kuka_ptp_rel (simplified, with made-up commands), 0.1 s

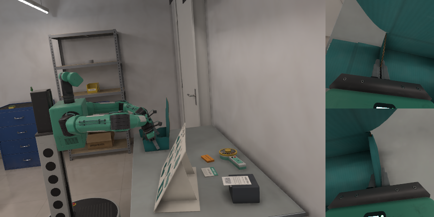R joints 99 44 -109 112 70 -72 82, 601 -202 25, 36 -6 -93, -15 -99 1, 9. L joints 81 29 -87 105 50 -79 72, 652 61 42, 55 -7 -83, -12 -99 0, 2. Torso joints 489. Base. Camera 348 -1884 647, 18 96 -21, 98 -20 -9

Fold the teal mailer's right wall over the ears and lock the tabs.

R: GRIP(7.2)
L: GRIP(0.0)
